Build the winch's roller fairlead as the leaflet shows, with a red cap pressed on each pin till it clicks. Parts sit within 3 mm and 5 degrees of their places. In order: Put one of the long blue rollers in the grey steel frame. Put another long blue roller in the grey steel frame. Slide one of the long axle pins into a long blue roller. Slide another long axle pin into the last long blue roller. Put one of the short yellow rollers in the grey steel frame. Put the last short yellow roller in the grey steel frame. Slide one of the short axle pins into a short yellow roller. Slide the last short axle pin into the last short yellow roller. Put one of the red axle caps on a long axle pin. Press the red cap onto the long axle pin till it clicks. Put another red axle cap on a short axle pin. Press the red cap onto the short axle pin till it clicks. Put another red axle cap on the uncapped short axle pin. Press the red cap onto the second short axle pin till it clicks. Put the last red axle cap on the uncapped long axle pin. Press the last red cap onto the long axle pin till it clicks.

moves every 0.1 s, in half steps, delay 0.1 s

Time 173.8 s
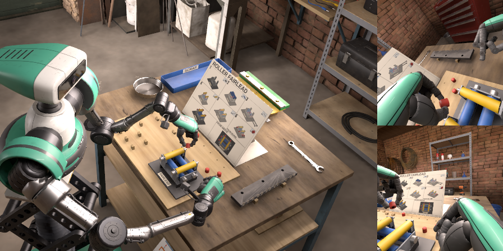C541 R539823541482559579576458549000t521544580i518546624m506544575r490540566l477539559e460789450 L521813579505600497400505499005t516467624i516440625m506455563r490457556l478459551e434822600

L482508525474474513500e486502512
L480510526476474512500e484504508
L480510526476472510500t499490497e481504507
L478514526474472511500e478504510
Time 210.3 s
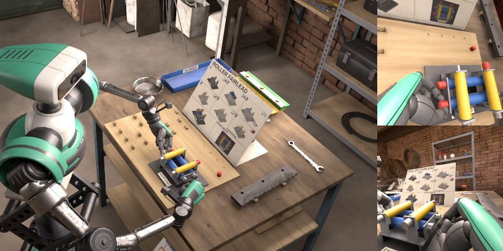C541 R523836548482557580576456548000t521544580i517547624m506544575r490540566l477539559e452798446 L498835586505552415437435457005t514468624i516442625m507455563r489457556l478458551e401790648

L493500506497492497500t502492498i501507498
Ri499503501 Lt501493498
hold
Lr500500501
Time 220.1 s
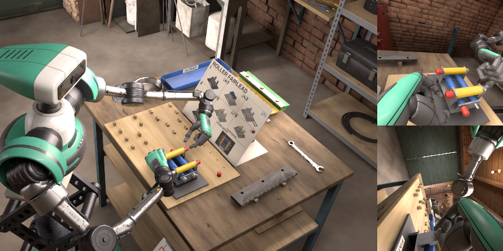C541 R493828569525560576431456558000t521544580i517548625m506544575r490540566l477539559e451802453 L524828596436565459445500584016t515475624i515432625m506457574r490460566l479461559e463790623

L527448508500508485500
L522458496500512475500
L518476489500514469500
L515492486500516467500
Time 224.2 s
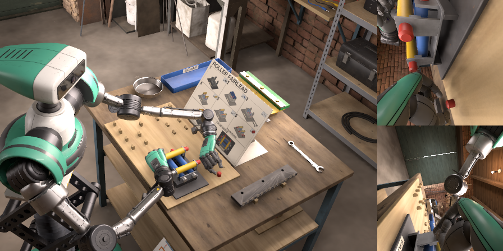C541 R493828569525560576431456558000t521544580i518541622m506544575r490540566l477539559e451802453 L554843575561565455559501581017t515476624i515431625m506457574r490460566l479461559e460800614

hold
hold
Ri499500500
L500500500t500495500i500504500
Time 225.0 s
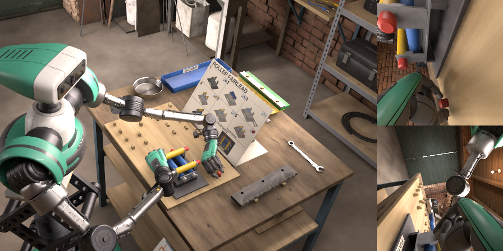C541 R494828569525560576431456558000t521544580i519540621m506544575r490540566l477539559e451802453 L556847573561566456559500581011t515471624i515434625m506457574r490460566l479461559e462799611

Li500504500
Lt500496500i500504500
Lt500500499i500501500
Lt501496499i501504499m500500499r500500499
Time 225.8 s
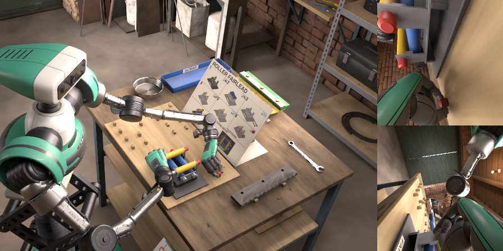C541 R494828569525560576431456558000t521544580i519540621m506544575r490540566l477539559e451802453 L556847573561566456559500581004t515467624i516439625m506457572r490460564l479460557e462799611

Lm500500497r500500497l501499498
Lm500500497r500500497l500499498
Lm500500497r500500497l500500498
Ri500501500
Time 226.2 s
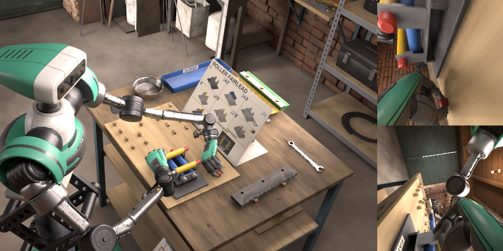C541 R494828569525560576431456558000t521544580i519540621m506544575r490540566l477539559e451802453 L556847573561566456559500581004t515467624i516439625m506456568r490460561l479459555e462799611

L500496500m500500497r500499497l500499498
Ri499501501 L500482500
L500464502499498502500
L496454509497490511500m500499498r500499499l500500499e488496526
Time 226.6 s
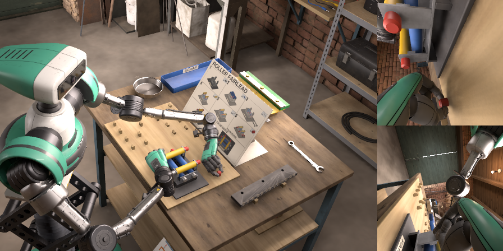C541 R494828569525560576431456558000t521544580i519540621m506544575r490540566l477539559e451802453 L556845573561566456559500581004t515467624i516439625m506456564r490459557l478458552e462799611

R500500502i500499499 L491454515493480520500
Ri500499499 L487466522490476525500
Ri499500500 L487478522488474526500t502490497r500498499
Ri499504501 L489486521490474527500
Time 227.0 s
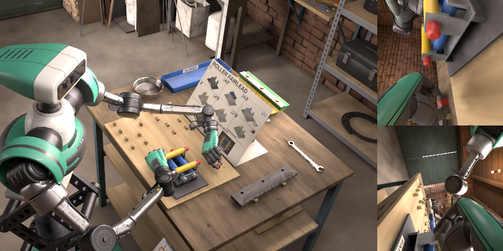C541 R493828569525560576431456558000t521544580i519541621m506544575r490540566l477539559e451802453 L554837577557572460547511588004t515467624i516439625m506455563r490459557l478459551e459799617

L489488521490472527500
Ri500500499 L487488522490472527500
Ri500500499 L483490523488472526500
Ri499501500 L484490525488474526500
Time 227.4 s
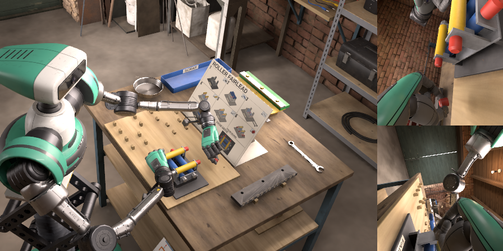C541 R494828569525560576431456558000t521543581i518543623m506544575r490540566l477539559e451802453 L550835582549581466522526594004t516466624i516439625m506455563r490457556l478459551e454801622

Ri499502500 L484492525488474526500
L484492525490472525500
Ri499503501 L482494525490472525500
Ri499504501 L480492526490472525500
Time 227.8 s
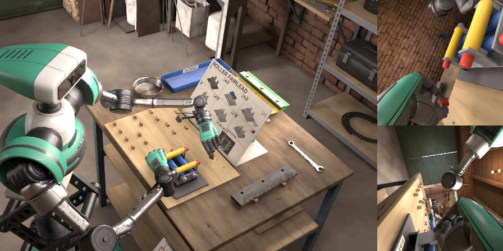C541 R494828569525560576431456558000t521543581i518543623m506544575r490540566l477539559e451802453 L547833586541586469502534594004t516466624i516439625m506455563r490457556l478459551e450802625

L478494526488472526500
Ri498504501 L478496528488472526500
Ri498505501 L478496528489472523500
Ri498506501 L476496527489472523500
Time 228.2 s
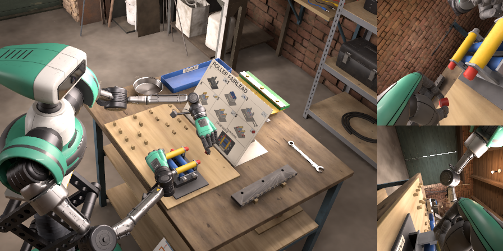C541 R494828569525560576431456558000t521543581i518544623m506544575r490540566l477539559e451802453 L543833592531590469477539589004t516466624i516439625m506455563r490457556l478459551e444802629

Ri498506502 L474498527490470525500e462494528
Ri498507502 L474498527490470525500e462490528
Ri498507502 L474498527489470523500e461490526
Ri498507502 L472498528489472523500e461492524
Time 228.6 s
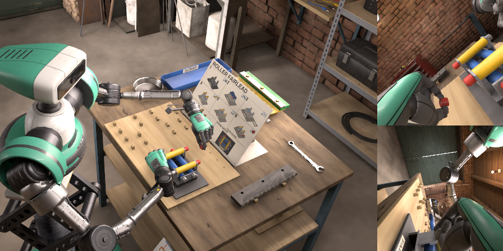C541 R494828569525560576431456558000t521544580i517547624m506544575r490540566l477539559e451802453 L537832597522592469453538579004t516466624i516439625m506455563r490457556l478459551e436801635

R498500500 L472500526489472523500
R487496491 L472500526489470523500
R476492479499502502500 L472500526489470523500
R486490460500506515500i500496499 L469498522489470523500
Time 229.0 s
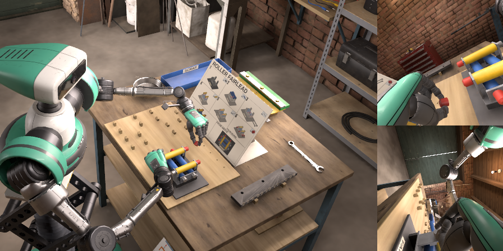C541 R492828568526560576431456558000t521544580i516554626m506544575r490540566l477539559e450802452 L531832603514593466431534564004t516466624i516439625m506455563r490457556l478459551e428800639

R507492447503512526500i501495498 L468498521489470523500
R526494440502516532500i501495499 L468498519489470523500
R535496442501518535500 L468498519489470523500
R538496445501518537500i500498500 L467498517489470523500
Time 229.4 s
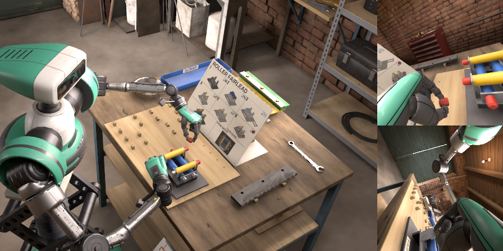C541 R494826557521563574445445563000t521544580i517549625m506544575r490540566l477539559e447802445 L524832607507592461415526546004t516466624i516439625m506455563r490457556l478459551e420797644

R538496445501518537500i500499500 L467500515489470523500
R538498445501518535500 L468500510488470524500
R538498447501518535500 L467498506487470522500
R536498454503518534500 L468498504487470522500
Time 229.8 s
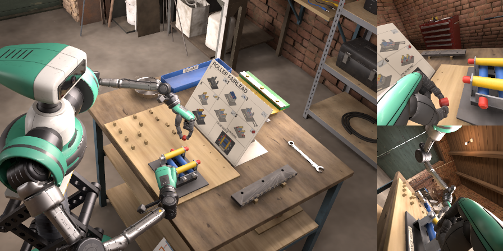C541 R501826546514567573469433568000t521544580i517547624m506544575r490540566l477539559e445800440 L518831609501589454404514525004t516466624i516439625m506455563r490457556l478459551e412794647

R537500460503518534500 L468498502488470524500
R535502466503518534500 L469498500488472524500
R534504471501518537500 L468498498488472524500e472488505
R531504478501518537500 L469498493488472524500e474490503
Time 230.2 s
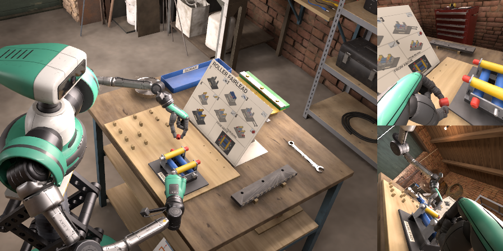C541 R509826537505568573499427568000t521544580i517548624m506544575r490540566l477539559e444798437 L510831609497584446400497501004t516466624i516439625m506455563r490457556l478459551e404791648

R531506484501516535500 L468498490486472524500e475494500
R529508493503516534500 L470500487485472522500
R528510497503518534500 L471502485486472524500
R528510503501518537500 L473500482486472524500
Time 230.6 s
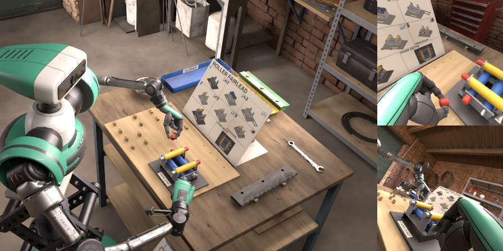C541 R514828535497567574522428566000t521544580i517548624m506544575r490540566l477539559e445798437 L505831607496579438403483484004t516466624i516439625m506455563r490457556l478459551e400791647

R527512510501518535500 L472500480486472524500
R527512516501518535500 L471502476484474525500t501491498i500510497
R525514516503518534500 L471502474484474525500
R525514518503518534500 L473502474484474525500
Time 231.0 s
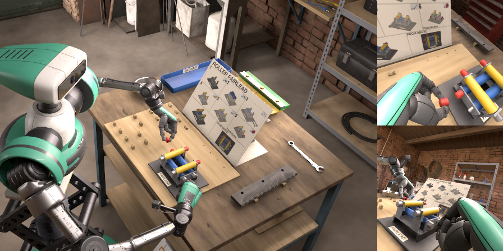C541 R519830537490565576547436561000t521544580i517548624m506544575r490540566l477539559e447797439 L499831602495571430412464469004t516467624i515439625m506455563r490457556l478459551e396791646

R524516521503518534500 L474504472486474524500
R524516523501518535500 L477510465486474524500
R519516524501516535500 L481518459486476524500
R507516527501512527500 L496522460490484517500
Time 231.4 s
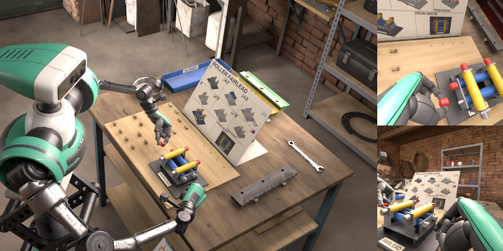C541 R524834541483560579568449553000t521544580i517548624m506544575r490540566l477539559e450797443 L494832596498563422427446458004t516467624i515439625m506455563r490457556l478459551e394792645

R495516530502508516500 L506524466494492510500
R495510520 L507516480
R496504509
hold
